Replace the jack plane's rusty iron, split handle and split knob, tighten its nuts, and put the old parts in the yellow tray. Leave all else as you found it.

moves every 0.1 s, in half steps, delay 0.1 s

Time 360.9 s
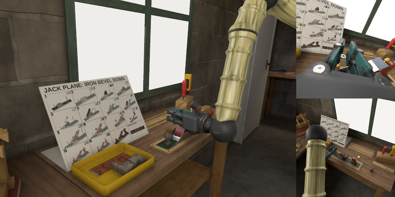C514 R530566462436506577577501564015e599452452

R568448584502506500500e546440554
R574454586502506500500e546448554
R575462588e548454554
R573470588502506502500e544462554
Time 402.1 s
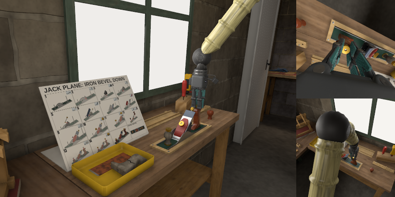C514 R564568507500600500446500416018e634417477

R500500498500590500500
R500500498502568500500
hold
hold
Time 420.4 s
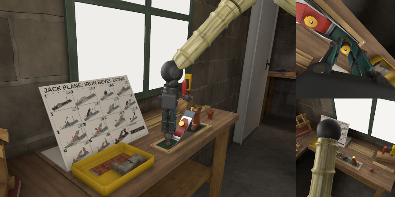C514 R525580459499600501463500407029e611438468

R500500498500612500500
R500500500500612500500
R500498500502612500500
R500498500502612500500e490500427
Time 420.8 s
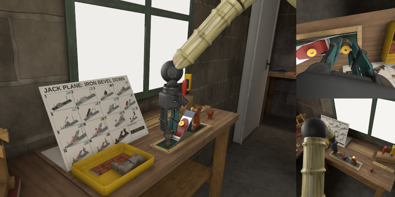C514 R525580459500600500406500466029e608436452

R500500498500610502500
R500500500500612502500
R500500500500612500500
R500498498502598500483
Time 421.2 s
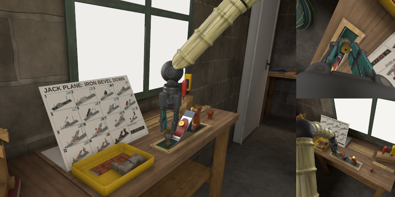C514 R525580459499600500412499548029e607437436

R500500498502554500500
R502500500500516500500
hold
R502502502500484500500
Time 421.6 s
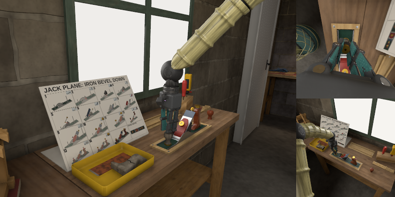C514 R525580458499600501443499582019e606439426

R502502500500442500500
R502502500500406498490
R502502500500390498500e510488579
R500502500498386498500
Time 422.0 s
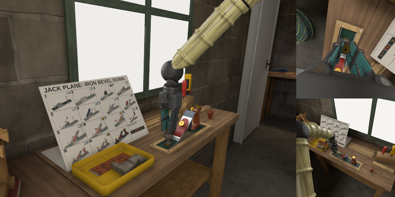C514 R525580458499600501416499554019e606437433

R500502500498386498500
R500500500498386498500
R500500500498386498500
R500500500498388498500
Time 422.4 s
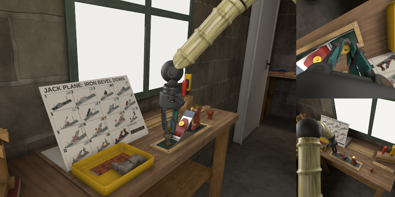C514 R525580458499600502404500473019e608436449

R500500500498388498500
R500500500498388498500e511516585
R500500500498388498500
R500500500498388498500
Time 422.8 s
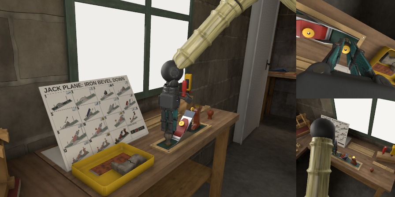C514 R525580458499600501457501410019e610437466

R500500500498388498500
R500500500498388500500e510532575
R500500500498388500500
R500500500498388500500
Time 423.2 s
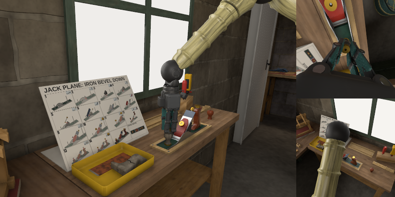C514 R525580458499600501539502408019e613443481

R500500500498388498500e511540567
R500500500500388498500
R500500500498388498500
R500500500498388498500e508542553
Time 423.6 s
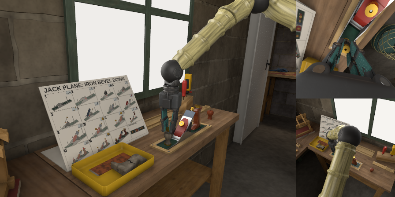C514 R525580459499600502595501468019e615450494

R500500500498388498500
R500500500498390498500e509540543
R500500500500392498500
R500500500500392498500e505538535
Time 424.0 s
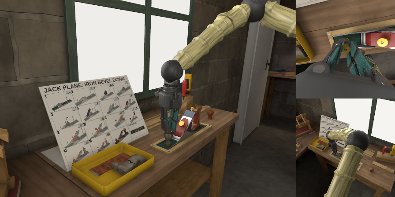C514 R525580459499600501587500549019e616458504

R500500500500394498500
R500500500500402498500
R500500500500438498500
hold
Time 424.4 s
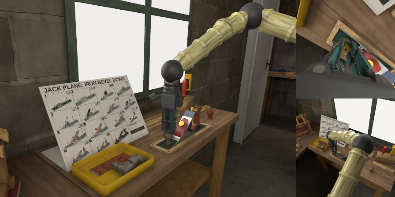C514 R525580459499600501527499596019e618465511

R500500500500496500500
hold
hold
R500500500500502500510
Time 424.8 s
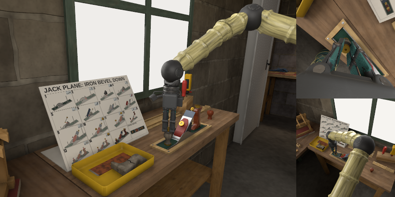C514 R525580459499600501516499599019e618466511

hold
hold
hold
R500500496500508500500
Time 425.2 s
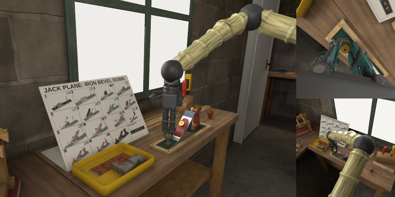C514 R525580459499600501517499599029e618466511

R500500496500546500500e497494492
R502500498500586500500
R502500500500604500500
R500498498500606500500e494468471
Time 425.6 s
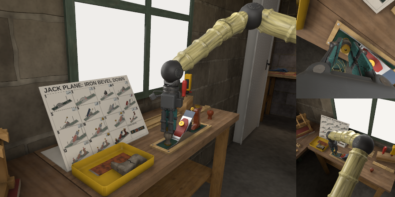C514 R525580459499600501548500588029e617464509

R500498498500608500500
R500498500500610500500
R500498500502612500500e493464459
R500498498502612500500
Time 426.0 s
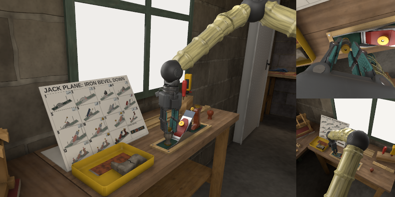C514 R525580459500600500597500525029e616456502

R500500498500612502500
R500498500500612502500
R502498500500612500500e490466447
R500498498502612500500
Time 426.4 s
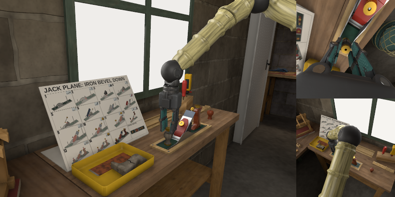C514 R525580459499600500583501444029e614448491

R500500498502612500500
R500500500500612500500e491474437
R500498500500610500500
R502500500500610500500
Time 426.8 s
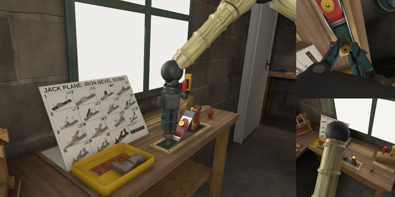C514 R525580459499600501513501401029e612441478

R500498498502612500500e489478429
R500498498502612500500
R500500500500612502500
R500502500500612502500
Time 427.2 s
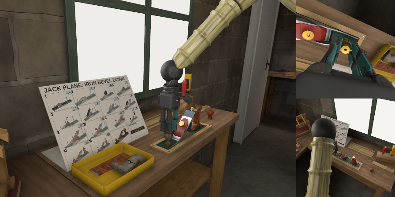C514 R525580458500600501434501425029e610437463

R500500500500610500500
R500498498500610500500
R500498498502612500500e492502427
R502498500502612500500
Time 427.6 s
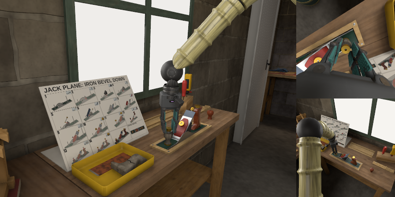C514 R525580459499600501400499510029e607436442

R502500500500612500500
R500500500500608500483
R498500500500572500500
R500500500502528500500
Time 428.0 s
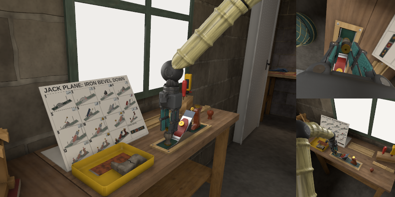C514 R525580459500600500433499574027e606438431

hold
R500500500500496500500
R500500500500462500500
R500500500500418500490
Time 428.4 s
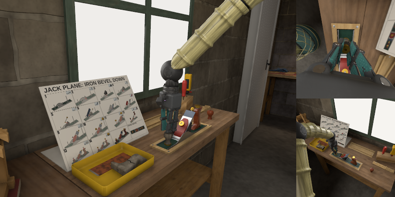C514 R525580459500600501442499581019e606438428

R500500500500392500500
R502500500498386500500
R500500500498388500500e511492587
R500500500498388498500
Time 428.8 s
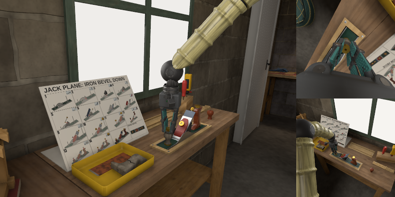C514 R525580459499600501403499523019e607436441

R500500500498388498500
R500500500498388498500
R500500500498390498500e512510583
R500500500498388498500
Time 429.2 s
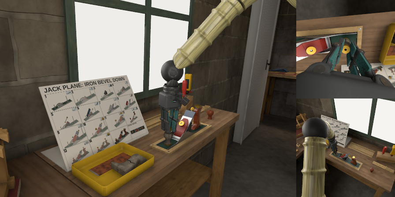C514 R525580459499600501418500442019e609436457

R500500500500388498500
R500500500500388498500
R500500500498388498500e512528579
R500500500498388498500
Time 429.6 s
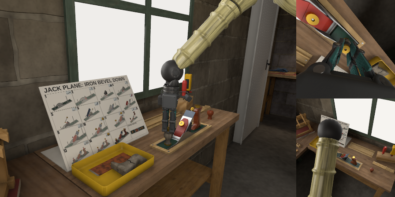C514 R525580459499600501489501401019e611439473

R500500500500388498500
R500500500500388498500e511536569
R500500498498390498500
R500500500498388498500
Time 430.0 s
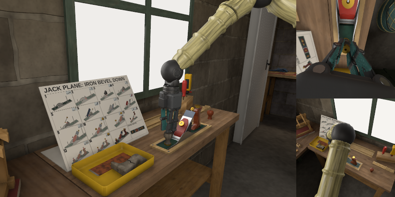C514 R525580459499600502567502426019e614446488

R500498500498388498500
R500498500498388498500e510540553
R500498500498388498500
R500498500498388498500e509540545
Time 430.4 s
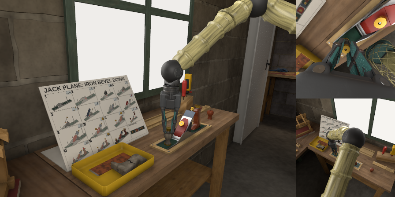C514 R525580459499600501599501512019e616456502

R500498500500390498500
R500498500500394498500e507536535
R500498500500394498500
R500498500500394498500
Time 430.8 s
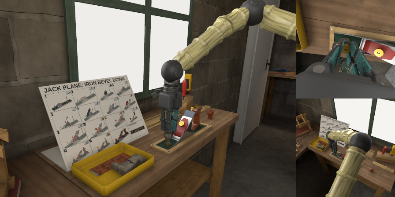C514 R525580459499600501567500574019e617462508

R500498500500420498500e505524518
R500498500500464498500
hold
R500498500500500500500
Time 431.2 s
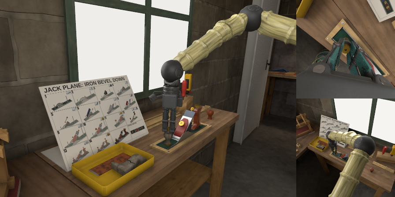C514 R525580459499600501517499599019e618467512

hold
R500498500500502500510
hold
hold
